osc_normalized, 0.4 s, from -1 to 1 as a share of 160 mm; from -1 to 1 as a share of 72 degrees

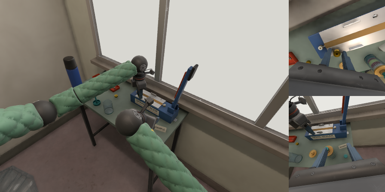R 656 -16 879, 78 -10 -62, -13 -99 0, 62. L 871 122 795, 0 0 -100, -77 -64 0, 33. Camera 198 -157 1408, 71 26 -65, 36 -93 1

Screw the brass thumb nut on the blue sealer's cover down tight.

[0.000, 0.000, 0.000, 0.000, 0.000, 0.000, -0.12, -0.001, 0.004, 0.002, -0.001, 0.001, -0.465, 1.00]
